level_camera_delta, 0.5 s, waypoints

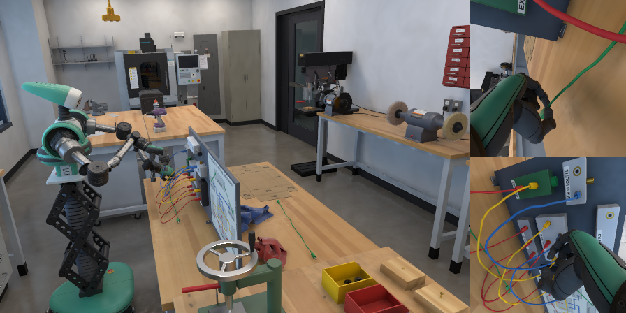R -421 619 1758, 34 79 -52, 84 0 54, 7, tips 18 31 107, 18 63 108, 6 44 74, -10 40 66, -21 39 60. L -458 817 2057, -7 80 59, -98 6 -20, 0, tips 18 -37 106, 20 -52 108, 7 -44 69, -10 -40 61, -21 -39 55. Base. Camera 854, -1 31 95, 100 4 0

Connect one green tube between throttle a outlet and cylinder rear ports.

R498500502500500500501t500499500i500500500m500499500r500500500l500500500 L500493502500500500500t500497499i501503498m500499496r500499497l500499498 B500500500
